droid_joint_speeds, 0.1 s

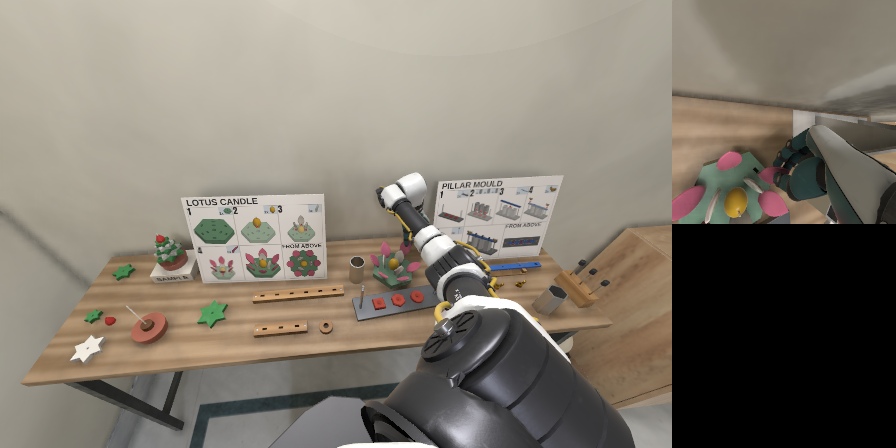R joints 21 49 59 29 -91 48, 340 -644 93, -30 37 -88, 19 -88 -43, 1, tips 15 38 124, 24 54 125, 6 54 126, -10 42 56, -22 41 51. Torso joints 460. Base. Head -42 42. Camera 53 -62 728, 55 -49 -68, -66 -75 0

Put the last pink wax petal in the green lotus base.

[0.03, -0.08, -0.16, -0.08, 0.14, -0.04, 1.00, 0.000, 0.000, 0.000, 0.000, 0.000, 0.000, 0.000, 0.000, 0.000, 0.000, 0.000, 0.000, 0.000, 0.000, 0.000, 0.000, 0.000, 0.000, 0.00, 0.00, 0.00]
